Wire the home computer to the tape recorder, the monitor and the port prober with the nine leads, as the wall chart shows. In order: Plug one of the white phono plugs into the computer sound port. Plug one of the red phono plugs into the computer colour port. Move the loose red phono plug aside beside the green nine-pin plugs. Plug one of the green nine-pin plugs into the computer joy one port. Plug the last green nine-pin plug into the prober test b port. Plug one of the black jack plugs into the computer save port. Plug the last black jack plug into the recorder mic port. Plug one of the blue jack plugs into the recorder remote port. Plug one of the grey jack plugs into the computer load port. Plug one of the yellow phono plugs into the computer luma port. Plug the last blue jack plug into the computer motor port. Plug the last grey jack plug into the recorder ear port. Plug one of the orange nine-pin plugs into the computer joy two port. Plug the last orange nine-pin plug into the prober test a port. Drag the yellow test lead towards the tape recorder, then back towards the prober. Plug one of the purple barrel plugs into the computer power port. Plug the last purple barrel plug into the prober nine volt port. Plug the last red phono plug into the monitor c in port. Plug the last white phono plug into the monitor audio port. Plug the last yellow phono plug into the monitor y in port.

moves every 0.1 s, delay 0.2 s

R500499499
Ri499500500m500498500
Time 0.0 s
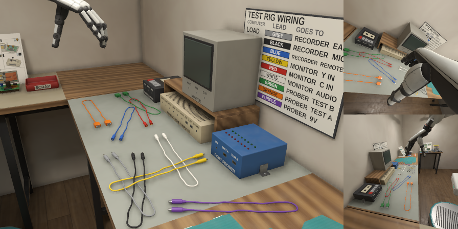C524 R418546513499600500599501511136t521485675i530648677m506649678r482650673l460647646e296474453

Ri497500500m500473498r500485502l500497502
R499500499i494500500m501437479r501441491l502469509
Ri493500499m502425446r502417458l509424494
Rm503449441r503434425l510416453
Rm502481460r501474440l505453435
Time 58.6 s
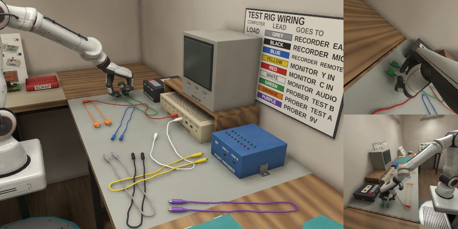C524 R436627595500600507582496558003t524549655i525585657m509561606r486557594l469555585e356520493

R497509502
R499504500
hold
R500501499500499500500
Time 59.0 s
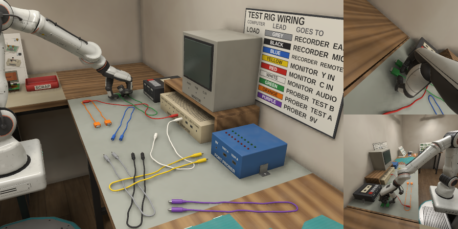C524 R435631597500600508582496557003t524549655i525585656m509561606r486557594l469555585e357520495

hold
hold
Rt500503500i500497500
Rt500505500i500495500
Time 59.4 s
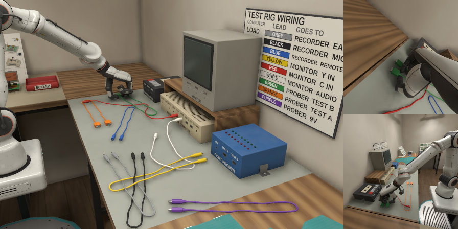C524 R435631597500600508581495558003t524549655i525585656m509561606r486557594l469555585e357520495

R499501499
Rt500504500i500495500
Ri501495500
Rt501503500i501495500
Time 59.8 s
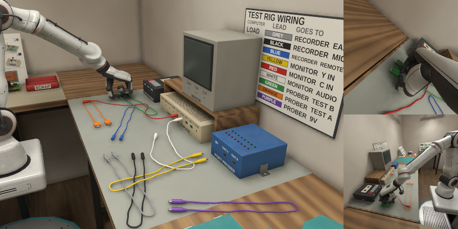C524 R435631597500600508581495558000t524553654i526581657m509561606r486557594l469555585e357520495

Rt501504500i501495500
Rt500501499i500498499m500501499r500500499l501500499
Rt501505497i501494497m500500496r500501496l501500497
Rt501509496i501490495m500499495r500500496l501501496
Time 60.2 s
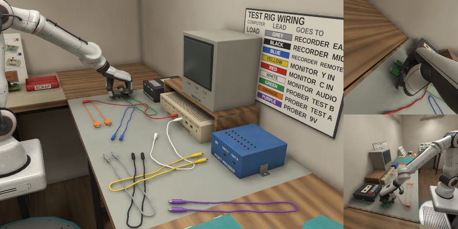C524 R435631597500600508581495558000t524555655i526577657m509562605r486557594l470555585e357520495

Rt502509496i502490495m500500495r500500496l501501496
R499496498t501508496i501492496m500500495r500500496l501501496
R500491498t501504498i501495498m500500495r500500496l500501497
R501485498i501496498m500500496r500501496l500501497
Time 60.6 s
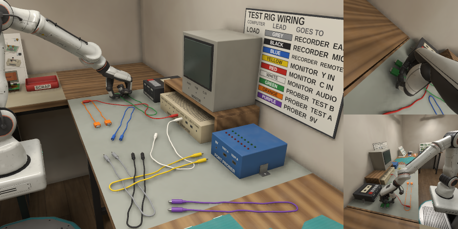C524 R434631597500600508581496558000t524556654i526576657m509562599r486557589l470557580e357520494

R501483497t501504498m500501499r500502498
R501483496
R502484495m499500502r500500501l500499501
R502487496
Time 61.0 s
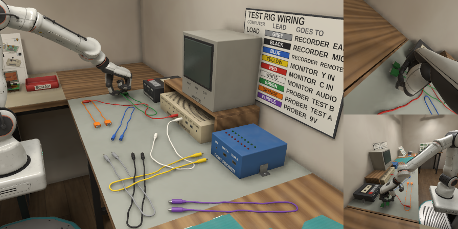C524 R435624596500600508581496558000t524555655i527576657m510562596r486559585l470558577e355519492

R501491497
R500496498
hold
hold
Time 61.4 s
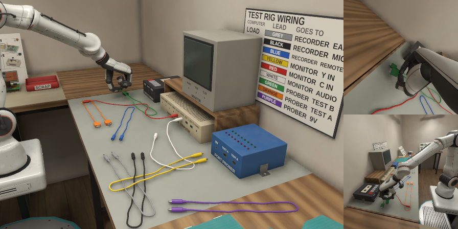C524 R435621595500600508581496558000t524555655i527576657m509562597r486558586l469557578e354519490

R505495493500502500500
R511491486500504500500
R519488478502510500500
R525487471503516500500
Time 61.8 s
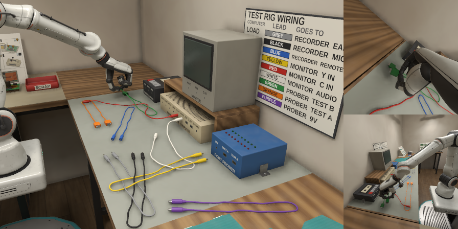C524 R437619594500600508582496557000t524555655i527576657m509562597r486558586l469557578e354519490

R530486466502519500500
R533485464502521500500
R535484463502522500500
R535485463502522500500
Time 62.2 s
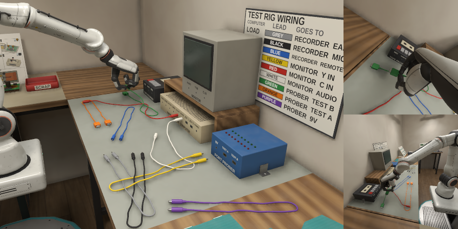C524 R450613580502599512595495532000t524555655i527576657m509562597r486558586l469557578e351518486

R535485463502522500500
R534486462502523500500
R532488462502522500500
R531491459502522500500
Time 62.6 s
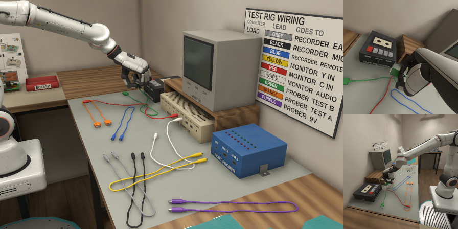C524 R465607564505599516600495499000t524555655i527576657m509562597r486558586l469557578e352518485

R528494456502522500500
R525498454502522500500
R521502453502523499500
R517506452501523500500
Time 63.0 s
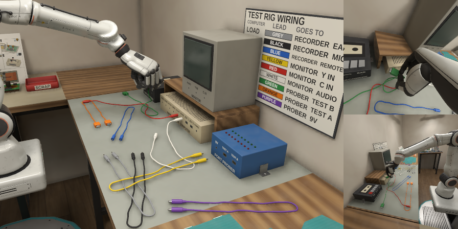C524 R476604548508598518596497471000t524555655i527576657m509562597r486558586l469557578e354518485

R513510452501522500500
R511513450502522500500
R508515450502522500500
R508515450502522500500
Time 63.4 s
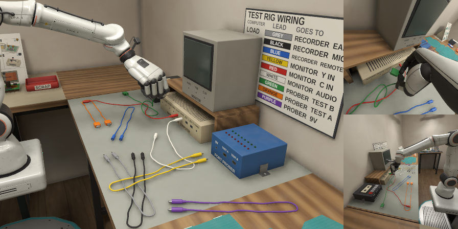C524 R484608525514597518579500438000t524555655i527576657m509562597r486558586l469557578e357519485

R509515451502522500500
R511517452502523501500
R514517459501521501500
R517517467501518500500
